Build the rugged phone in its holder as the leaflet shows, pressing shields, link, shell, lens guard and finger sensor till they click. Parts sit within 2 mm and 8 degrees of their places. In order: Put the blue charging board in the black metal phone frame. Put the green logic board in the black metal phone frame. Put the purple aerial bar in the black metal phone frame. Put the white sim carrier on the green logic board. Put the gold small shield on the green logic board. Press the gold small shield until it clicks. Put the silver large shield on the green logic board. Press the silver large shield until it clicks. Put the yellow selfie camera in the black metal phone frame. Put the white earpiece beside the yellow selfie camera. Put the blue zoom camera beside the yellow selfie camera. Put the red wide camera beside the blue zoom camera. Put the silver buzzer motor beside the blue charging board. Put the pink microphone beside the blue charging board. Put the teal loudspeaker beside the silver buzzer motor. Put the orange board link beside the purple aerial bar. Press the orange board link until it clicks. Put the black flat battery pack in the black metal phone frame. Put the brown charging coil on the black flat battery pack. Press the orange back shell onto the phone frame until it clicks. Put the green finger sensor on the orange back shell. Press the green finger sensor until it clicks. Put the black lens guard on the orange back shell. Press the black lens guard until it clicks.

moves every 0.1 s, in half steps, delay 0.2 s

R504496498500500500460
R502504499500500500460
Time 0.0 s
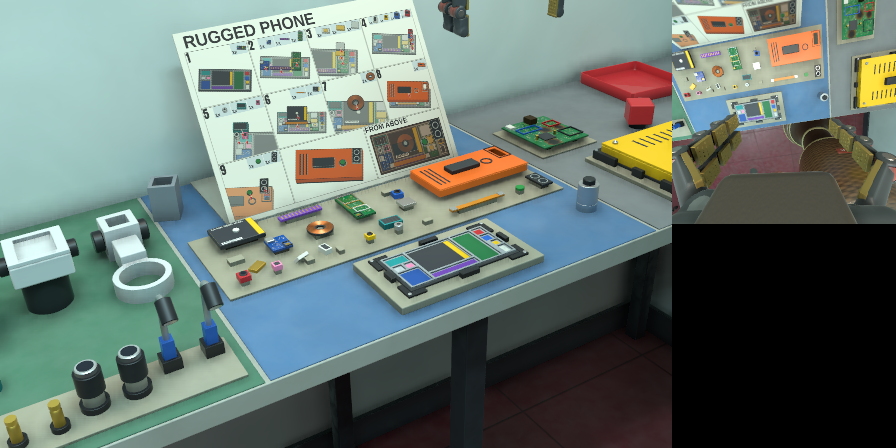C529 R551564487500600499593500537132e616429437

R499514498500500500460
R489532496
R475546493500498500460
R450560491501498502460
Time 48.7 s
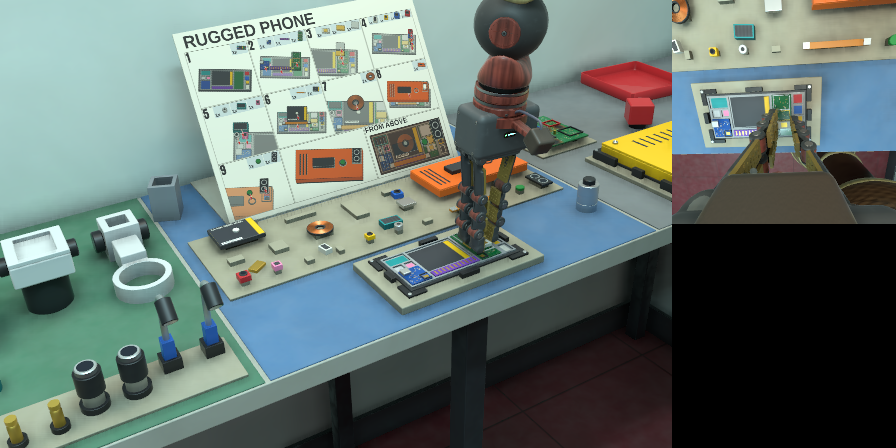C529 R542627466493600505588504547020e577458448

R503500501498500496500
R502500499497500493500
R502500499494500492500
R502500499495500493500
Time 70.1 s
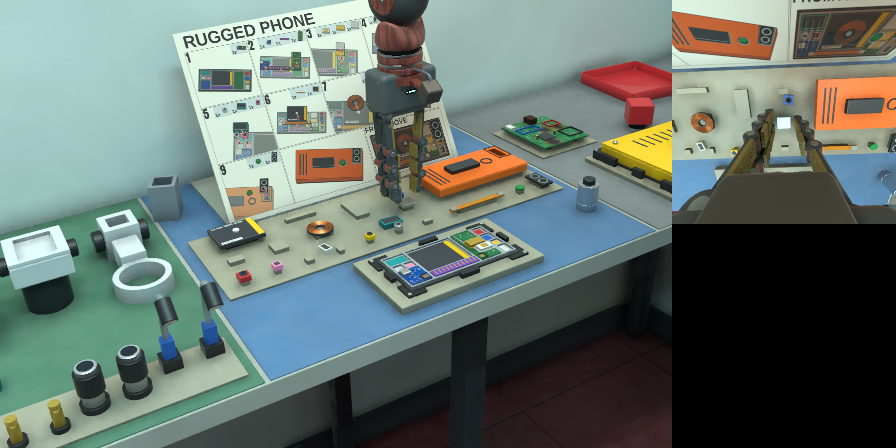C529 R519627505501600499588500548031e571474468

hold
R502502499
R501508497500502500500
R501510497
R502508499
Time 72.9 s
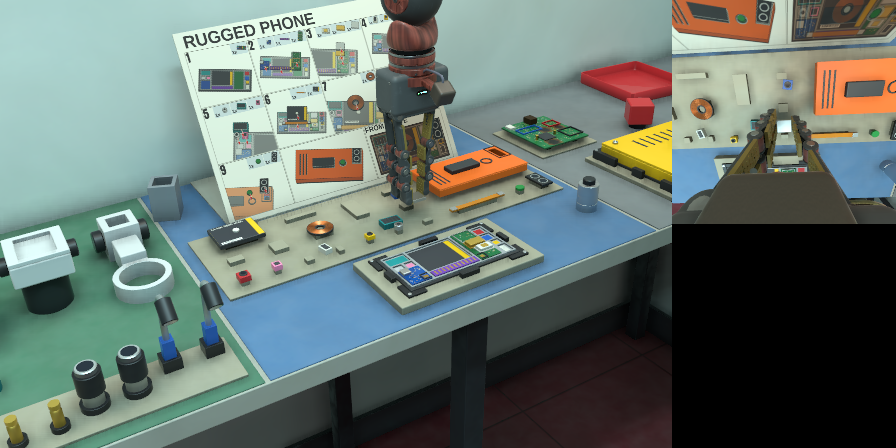C529 R524624496500600500588500547024e574466462

R549500422
R540502437
R525504458
R516506476
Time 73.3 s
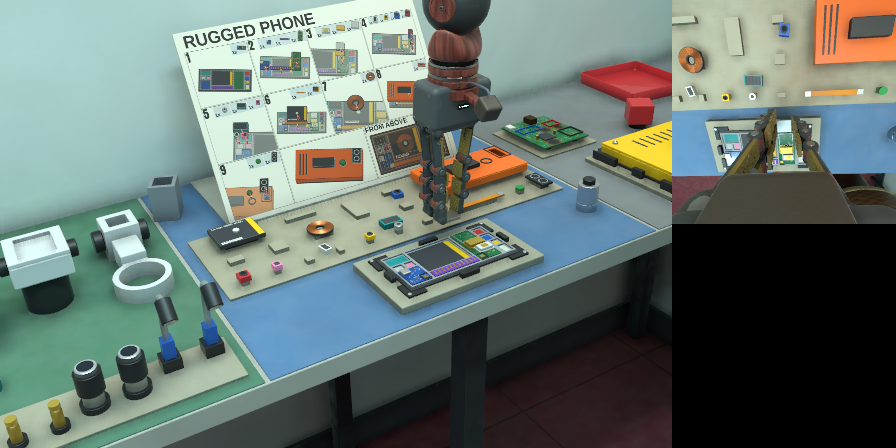C529 R534624479497600501588502547024e577460454

hold
R503500497
hold
hold
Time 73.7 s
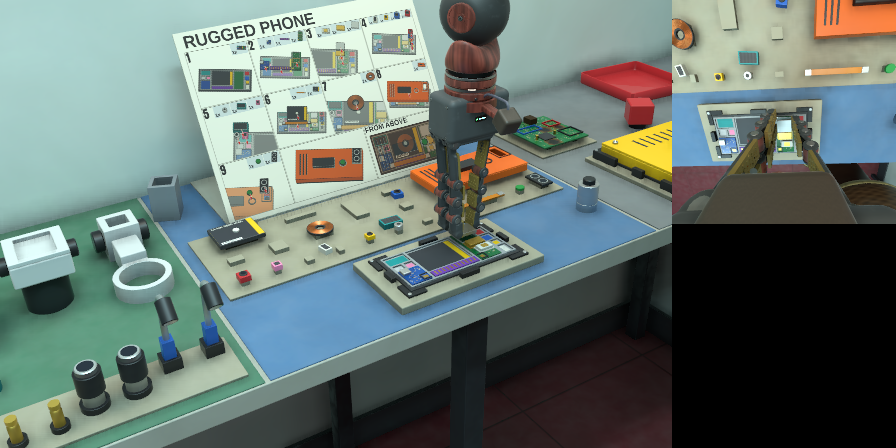C529 R536626475497600500588502547024e576460453

hold
R502498499502498504500
R502502499
R504502498
R502502499
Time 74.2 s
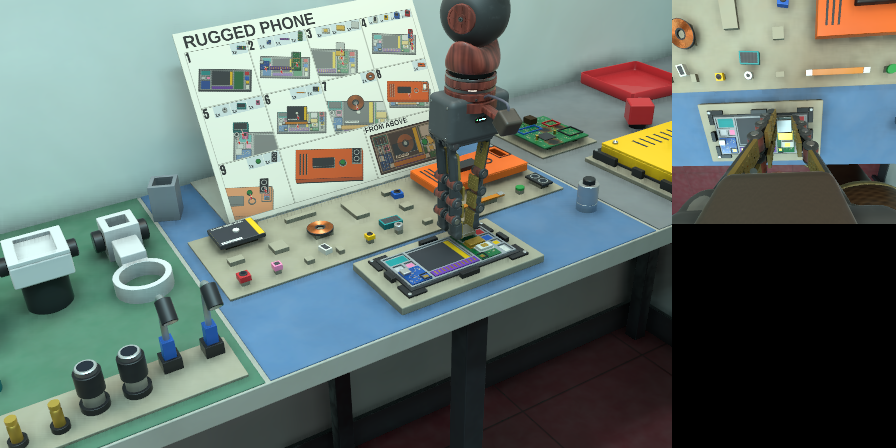C529 R536626475496600500588503548024e576461453

R502500499
R502502499
hold
R504498498499500498500
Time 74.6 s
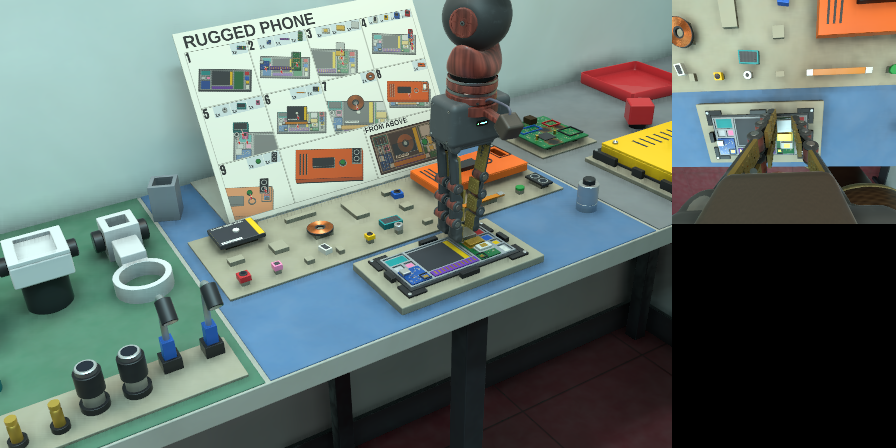C529 R536627475496600500588503548024e576461454

R504498498498500495500
R502500499499500492500
hold
Re488502507
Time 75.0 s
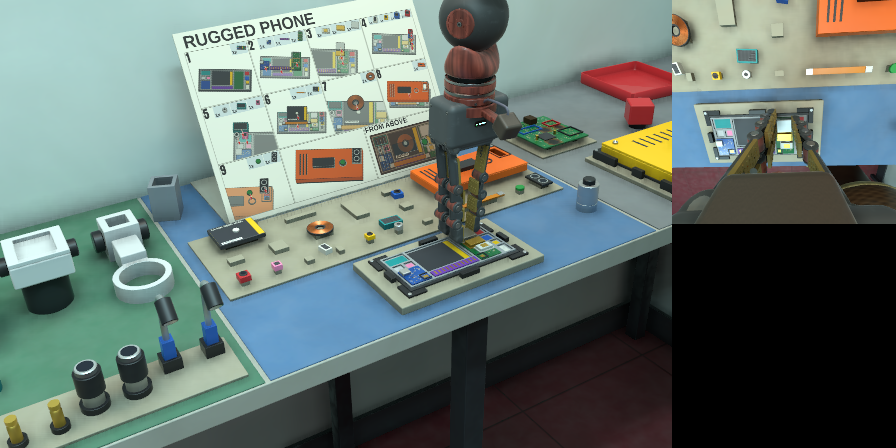C529 R536627475499600499588501548024e575462454

R504498498
hold
hold
R504494498501500506500
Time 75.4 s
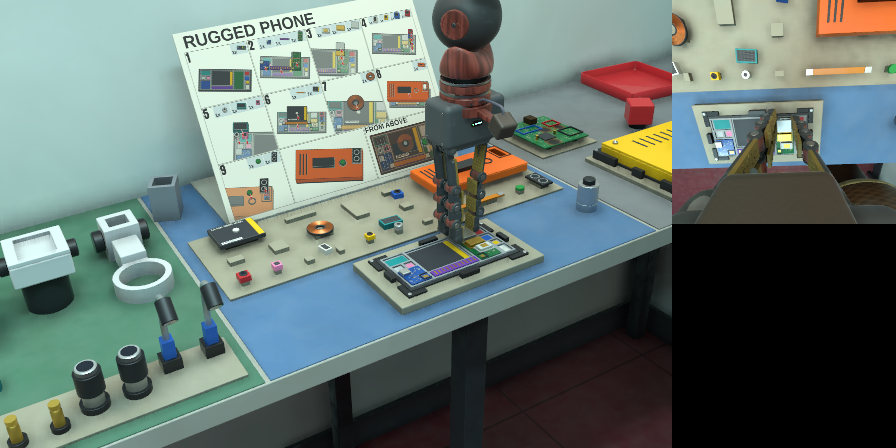C529 R536627475500600500588500548024e574462454

R504492498502500510500
hold
hold
R500498500
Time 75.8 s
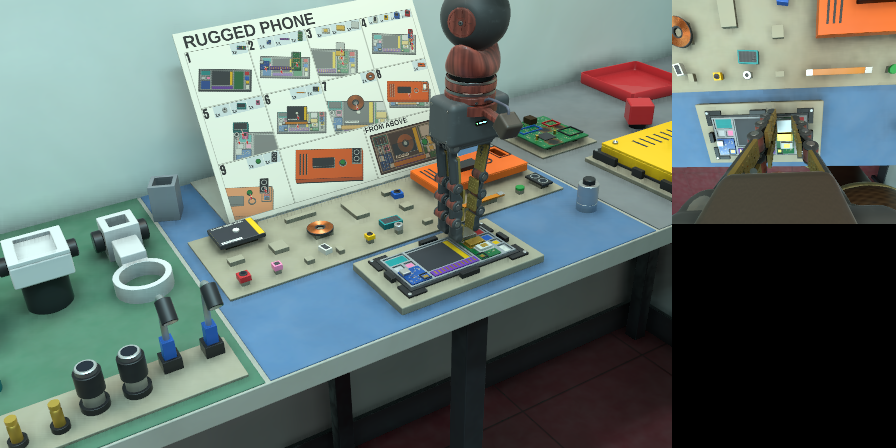C529 R537627474496600500588503548024e576461454

R500500500
R502500499
R505498498499500498500
R505498498499500494500
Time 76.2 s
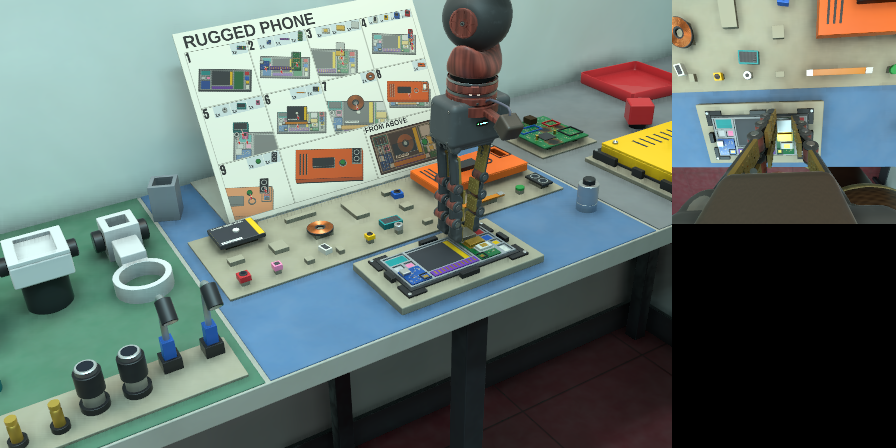C529 R536627475496600500588503548024e575461454

R504500498499500492500
hold
R502498499
hold
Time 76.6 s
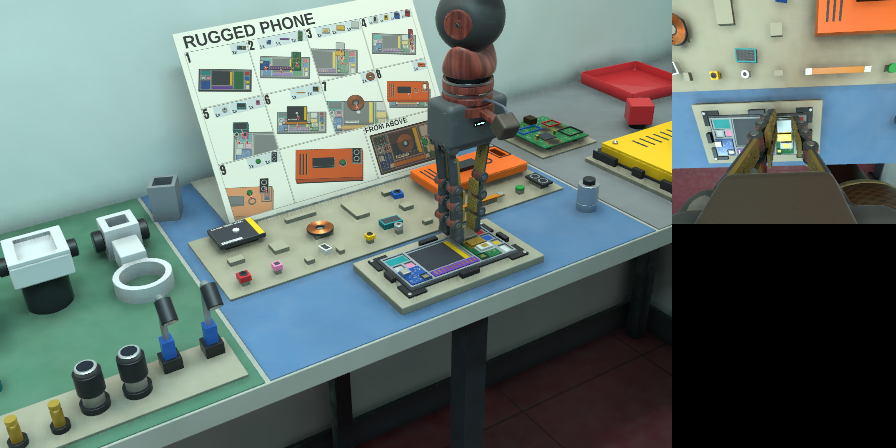C529 R537627474500600500588500548024e574462454

hold
R502498499500500500513
hold
hold
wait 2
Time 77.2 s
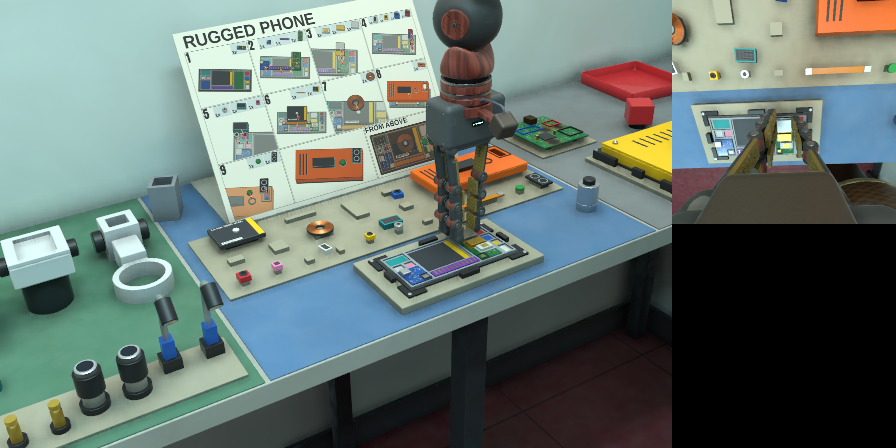C529 R537627475500600499588500548024e574462454

hold
hold
hold
hold
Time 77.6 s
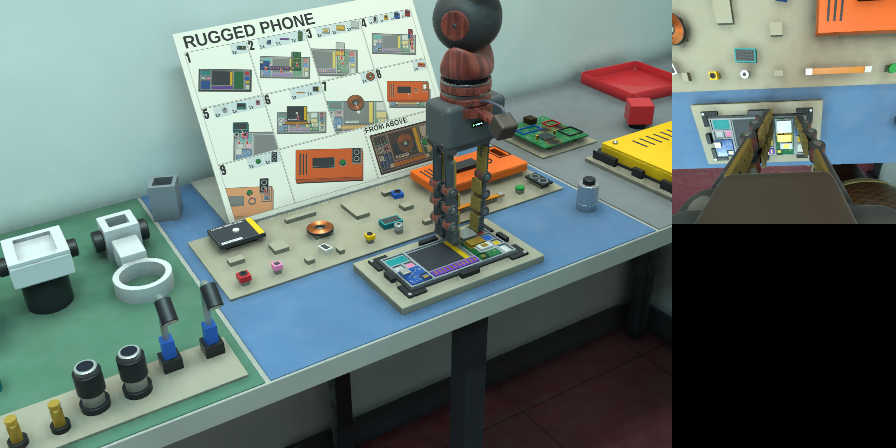C529 R537628475500600499588500548037e574462454

hold
R502488499500500500463
R504480498
R506482493
R510492487
R508498488
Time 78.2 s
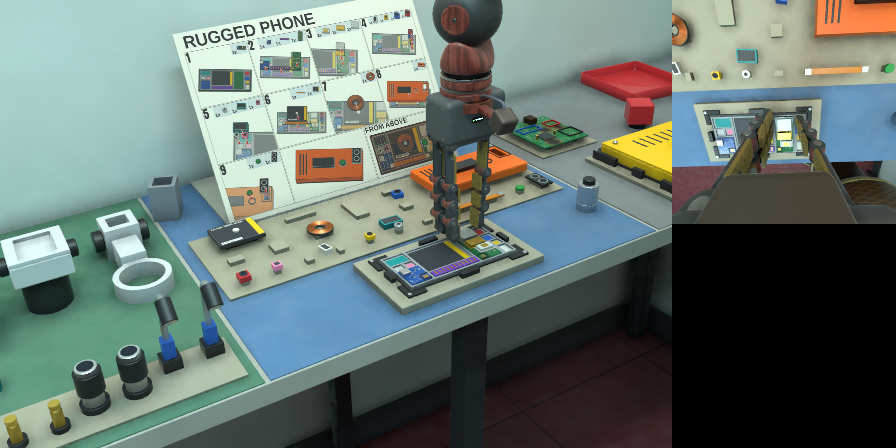C529 R537625474500600499588500548037e575460453

R504498494
hold
hold
hold
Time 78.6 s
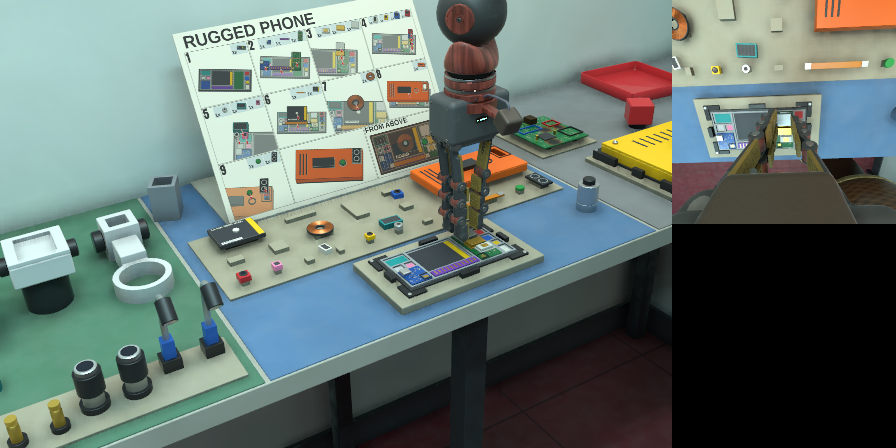C529 R538625473500600500588500548013e575460453

hold
hold
R502502499
R502508499
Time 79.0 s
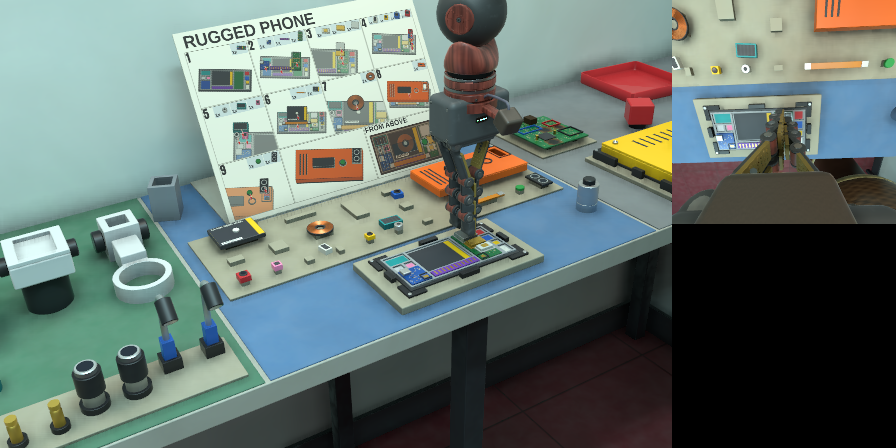C529 R538625473500600499588500548000e575460453

R503510497
R503510497
R504510498
R504514498
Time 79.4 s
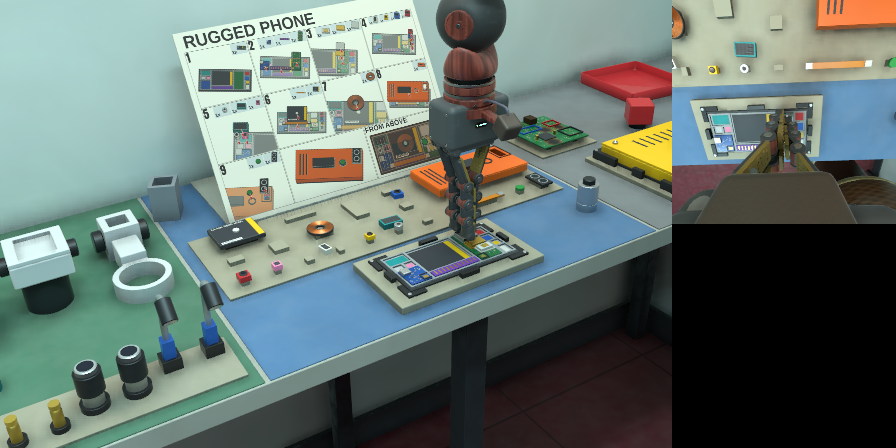C529 R537627473500600500588500548000e574461453

hold
hold
R504506498
R504500498
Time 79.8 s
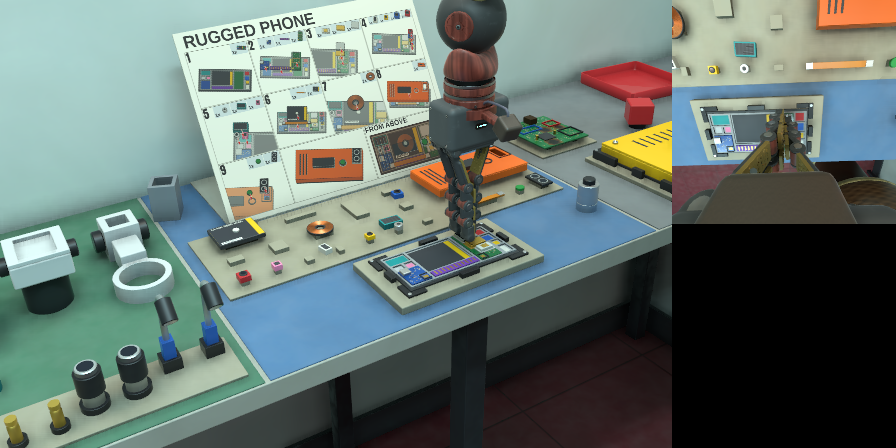C529 R537628473500600499588500548000e574462453

R504494498
R504490498
R504490498
hold
hold
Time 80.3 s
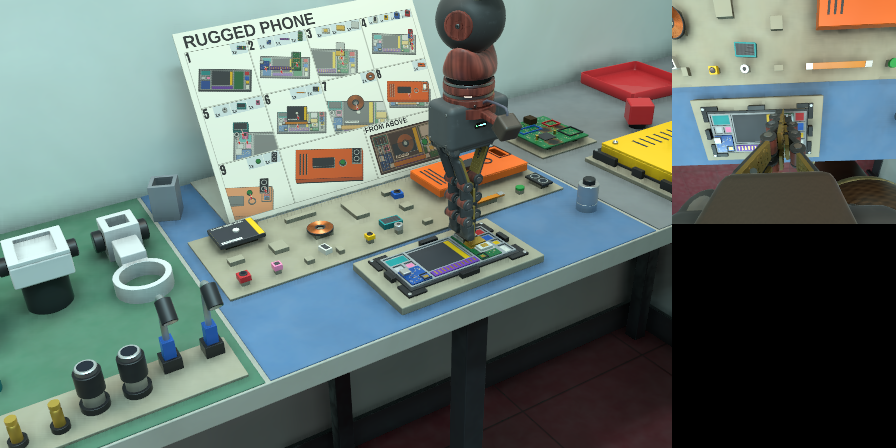C529 R537627473500600499588500548000e575461453

hold
R500492500500506500519
R494488501500512500500
R486486502500524500500
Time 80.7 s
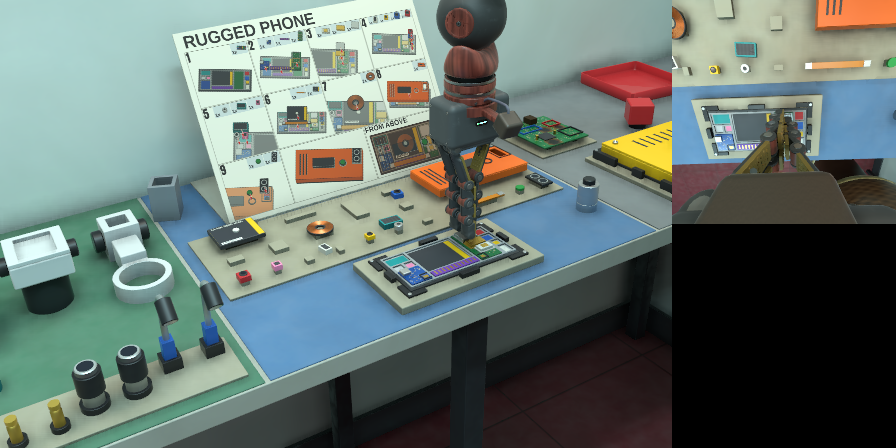C529 R537626473501600499588500547000e575461453

R478490505500534500500
R469492509500548500500
R461492511500558500500
R456494510501566502500
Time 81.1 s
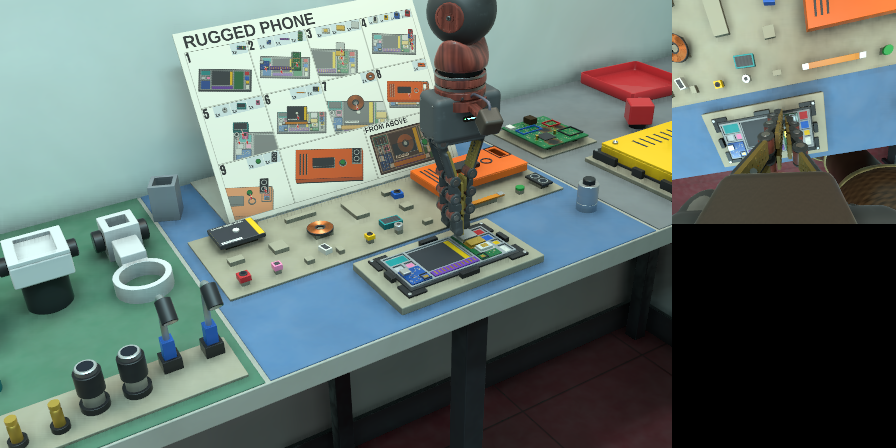C529 R533625474501600499597499526011e574461453

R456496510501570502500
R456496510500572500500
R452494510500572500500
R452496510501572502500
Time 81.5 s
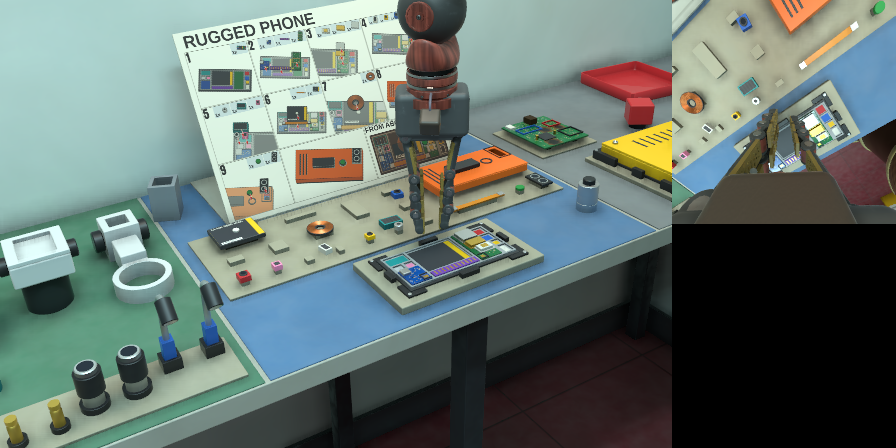C529 R524624476501600499598499478019e571464453

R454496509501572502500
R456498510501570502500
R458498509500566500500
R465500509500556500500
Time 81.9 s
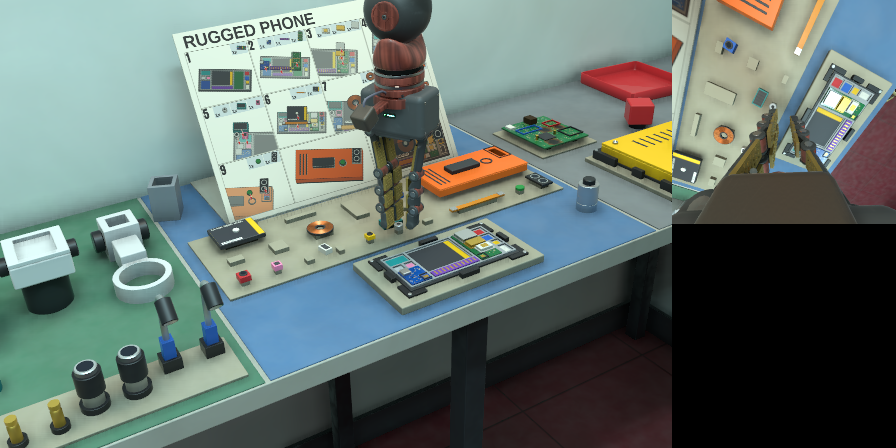C529 R514624478501600500576499435019e567467453

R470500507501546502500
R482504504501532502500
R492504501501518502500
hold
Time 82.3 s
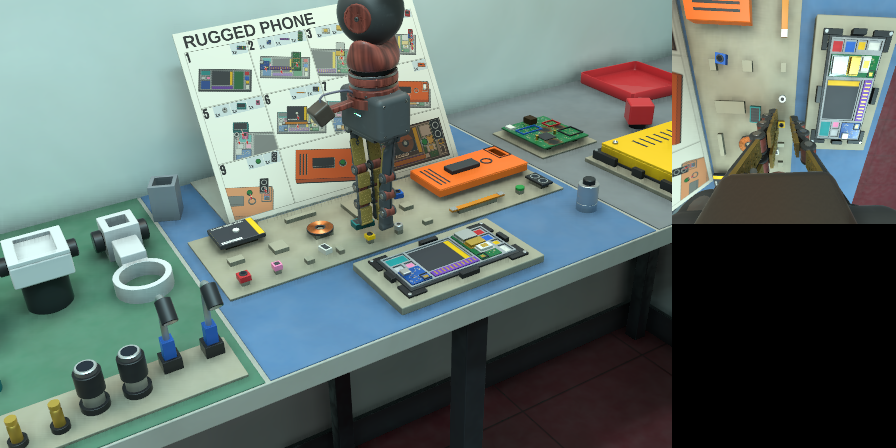C529 R507626480501600500550499413019e564471453

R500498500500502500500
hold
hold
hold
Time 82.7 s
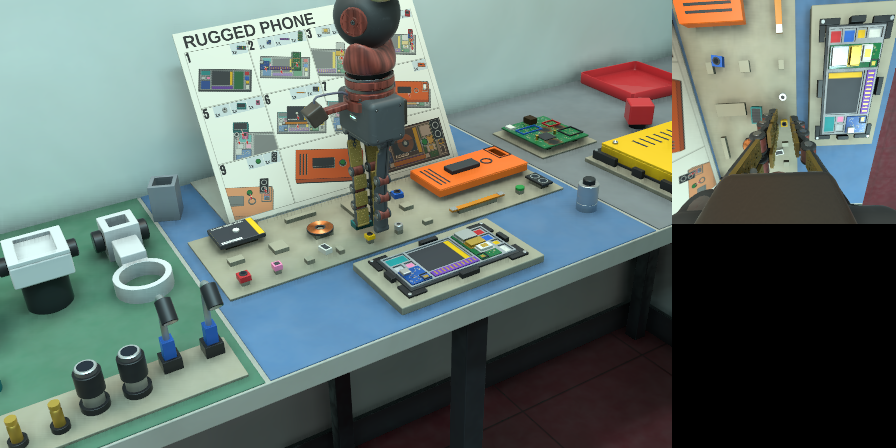C529 R507626480501600499547499412019e563472454

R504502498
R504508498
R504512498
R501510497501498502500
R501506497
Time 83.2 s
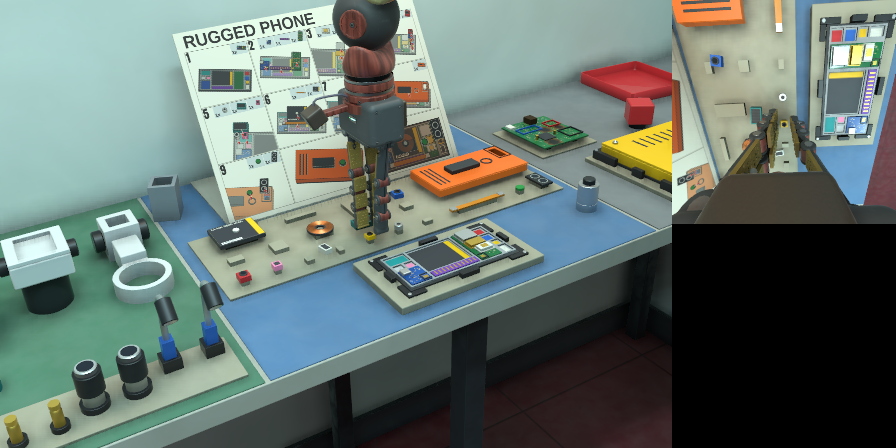C529 R507628480501600499547499412019e563473454

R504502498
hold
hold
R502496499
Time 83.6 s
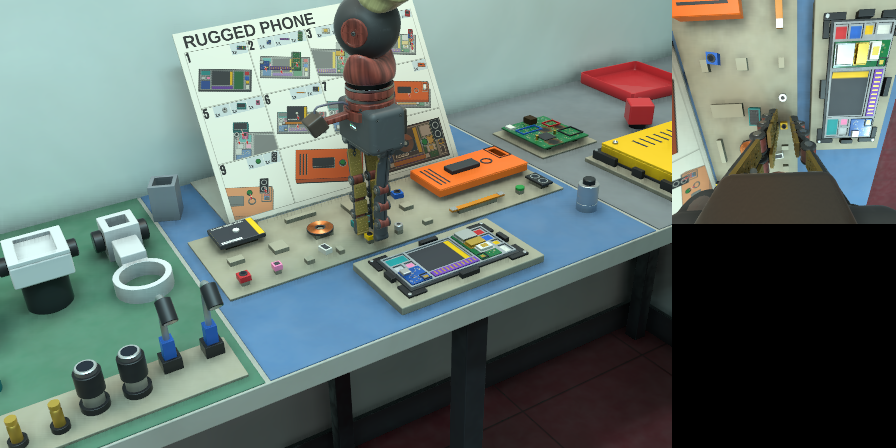C529 R507630480500600500548500412019e562474454

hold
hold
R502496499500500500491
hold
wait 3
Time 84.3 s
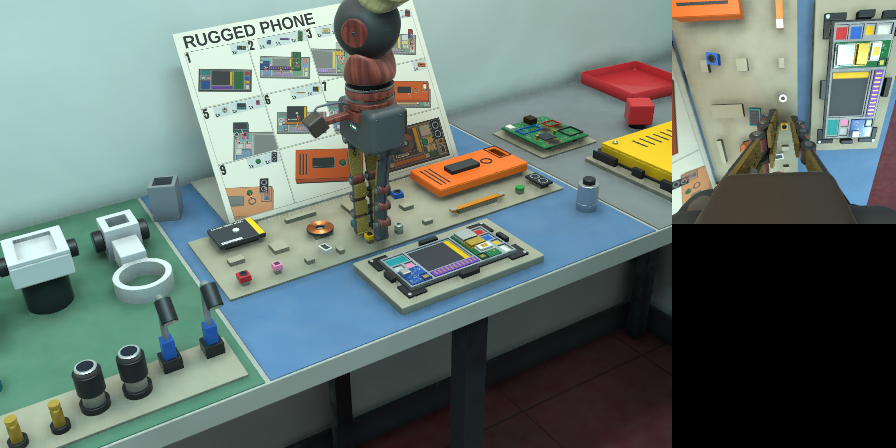C529 R507630480500600500548500412019e562474454

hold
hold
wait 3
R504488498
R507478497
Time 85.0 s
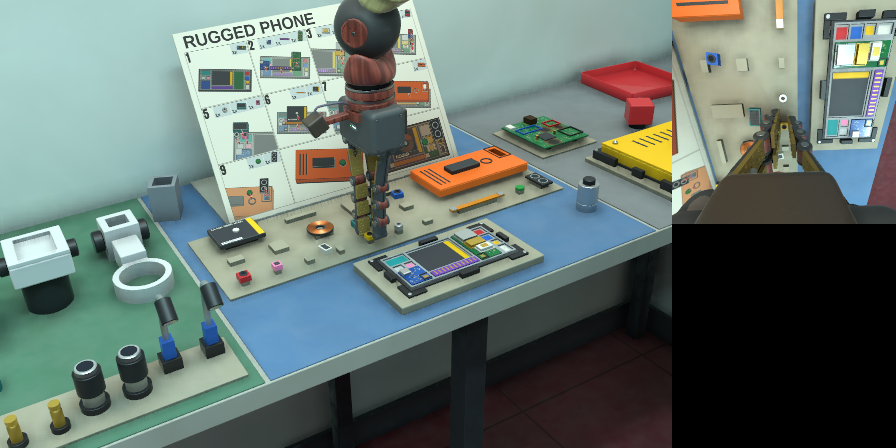C529 R507630480500600500548500412012e562474454

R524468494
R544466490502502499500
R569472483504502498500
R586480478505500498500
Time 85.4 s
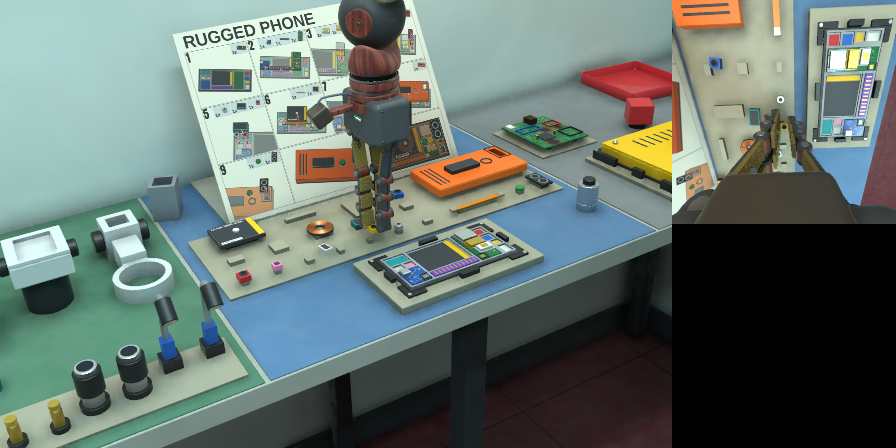C529 R511625479500600500547500412012e566469453

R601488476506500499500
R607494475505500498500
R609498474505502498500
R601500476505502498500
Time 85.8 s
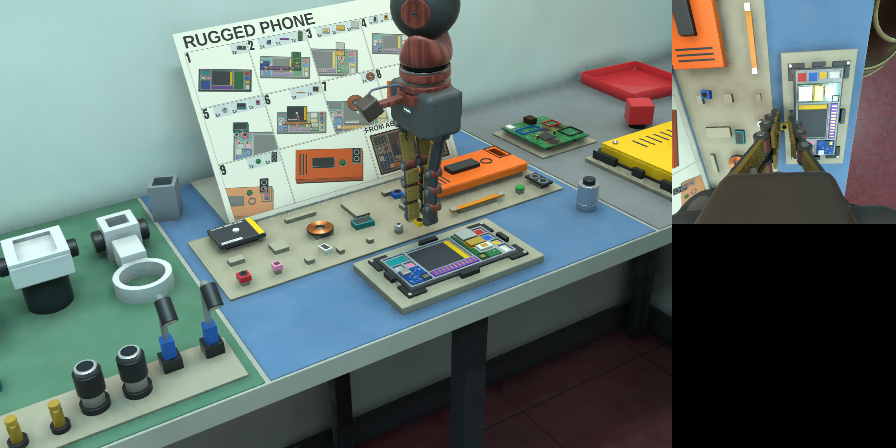C529 R530623475501600504547503412012e574460450

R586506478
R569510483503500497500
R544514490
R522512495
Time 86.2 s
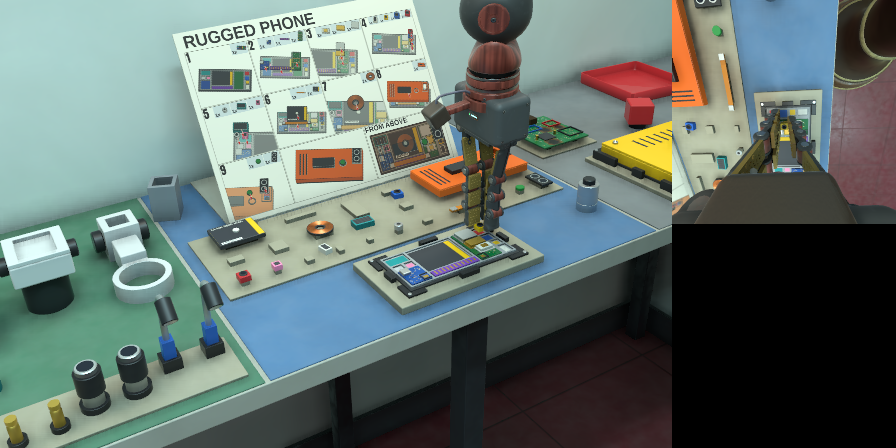C529 R547624470502600507546505412012e580457448

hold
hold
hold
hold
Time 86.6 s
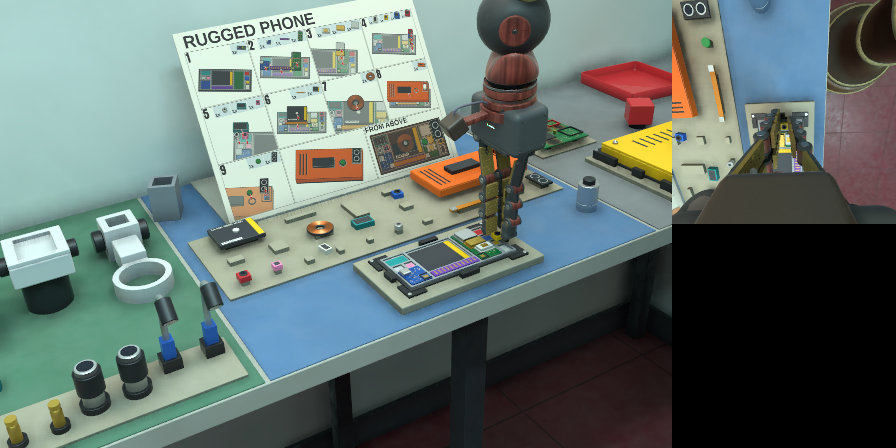C529 R550626470503600507547505412012e579458449

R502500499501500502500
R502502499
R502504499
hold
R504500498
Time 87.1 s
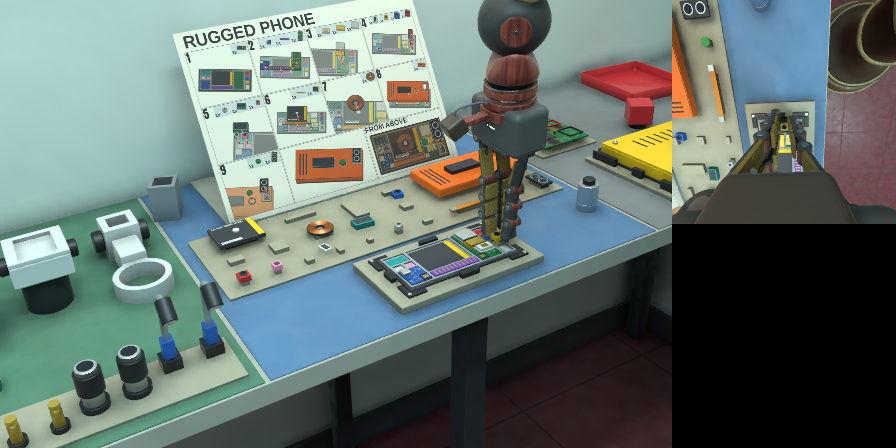C529 R550627470502600508546506412012e579459449

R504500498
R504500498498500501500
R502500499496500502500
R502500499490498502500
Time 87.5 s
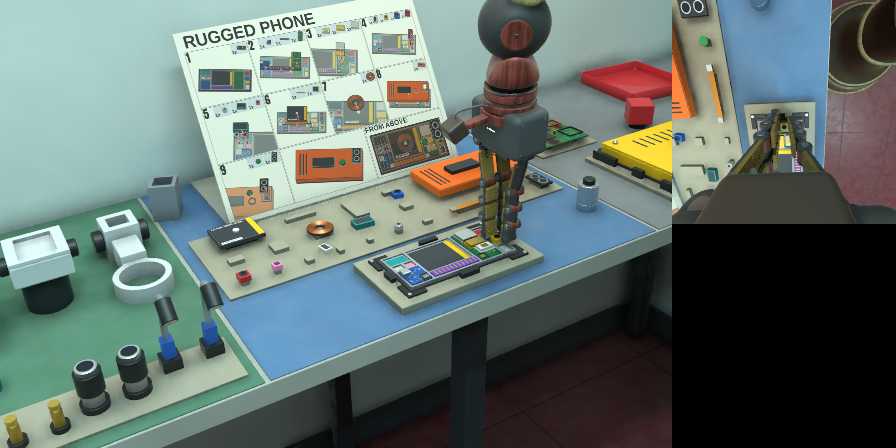C529 R550628470502600508547506412012e579459449

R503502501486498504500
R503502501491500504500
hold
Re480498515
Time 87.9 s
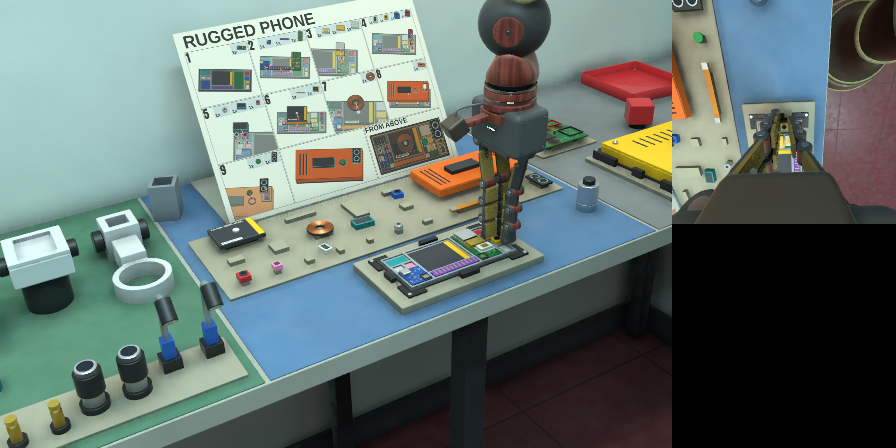C529 R550628470500600501547500412012e578459454

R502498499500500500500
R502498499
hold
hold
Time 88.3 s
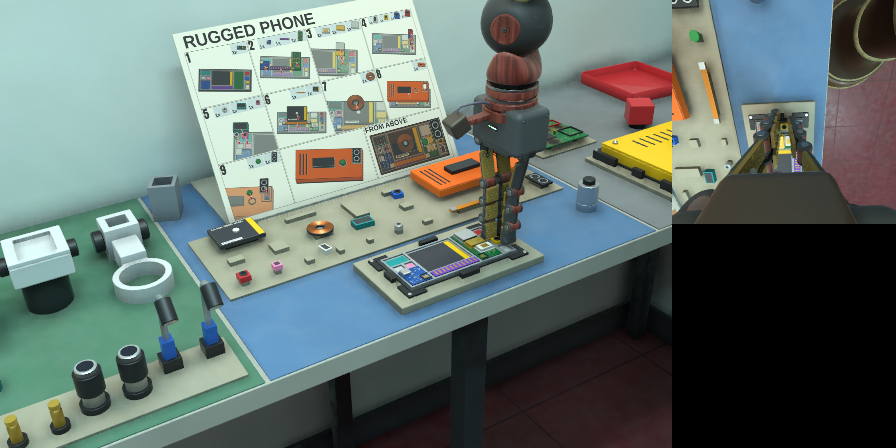C529 R550628470500600500547500412012e578459454

R502498499500500500505
hold
hold
hold
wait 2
